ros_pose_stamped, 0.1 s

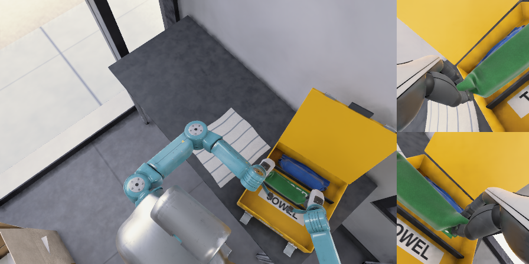R 514 -246 178, 0 0 -100, 99 16 0, 0, tips 16 35 126, 21 49 125, 6 49 126. L 489 -40 178, 0 -1 -100, -100 -8 0, 0, tips 17 -38 125, 21 -53 126, 6 -46 125. Base. Camera 118 -78 1339, 25 30 -92, 69 -72 -4
right_pose: {position: {x: 0.5144, y: -0.2464, z: 0.1777}, orientation: {x: -0.649, y: -0.761, z: -0.001, w: 0.001}}
right_gripper: {position: 0.0000}
right_thumb: {thumb_x: 0.0160, thumb_y: 0.0351, thumb_z: 0.1256}
right_index: {index_x: 0.0213, index_y: 0.0492, index_z: 0.1253}
right_middle: {middle_x: 0.0060, middle_y: 0.0487, middle_z: 0.1260}
left_pose: {position: {x: 0.4887, y: -0.0404, z: 0.1778}, orientation: {x: 0.736, y: -0.677, z: 0.002, w: 0.002}}
left_gripper: {position: 0.0000}
left_thumb: {thumb_x: 0.0172, thumb_y: -0.0382, thumb_z: 0.1251}
left_index: {index_x: 0.0210, index_y: -0.0528, index_z: 0.1262}
left_middle: {middle_x: 0.0063, middle_y: -0.0462, middle_z: 0.1253}
base: {forward: 0.0000, left: 0.0000, turn_left: 0.000}

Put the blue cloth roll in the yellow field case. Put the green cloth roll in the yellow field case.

right_pose: {position: {x: 0.5146, y: -0.2466, z: 0.1778}, orientation: {x: -0.649, y: -0.761, z: -0.001, w: 0.001}}
right_thumb: {thumb_x: 0.0185, thumb_y: 0.0703, thumb_z: 0.1096}
right_index: {index_x: 0.0183, index_y: 0.0271, index_z: 0.1142}
right_middle: {middle_x: 0.0049, middle_y: 0.0374, middle_z: 0.1197}
left_pose: {position: {x: 0.4888, y: -0.0404, z: 0.1779}, orientation: {x: 0.736, y: -0.677, z: 0.002, w: 0.002}}
left_thumb: {thumb_x: 0.0194, thumb_y: -0.0705, thumb_z: 0.1098}
left_index: {index_x: 0.0191, index_y: -0.0311, index_z: 0.1154}
left_middle: {middle_x: 0.0056, middle_y: -0.0361, middle_z: 0.1194}
base: {forward: -0.0011, left: -0.0045, turn_left: 0.000}
